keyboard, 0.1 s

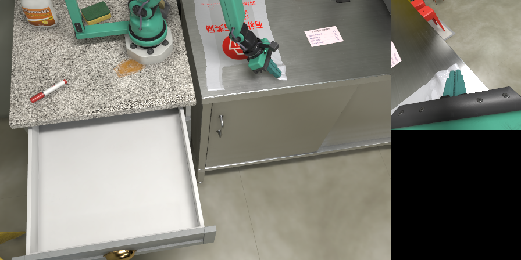R 309 1204 880, 68 71 -21, -29 0 -96, 2. Camera 1374, 2 88 48, 100 -2 0

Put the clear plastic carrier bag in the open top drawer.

> r24 s2
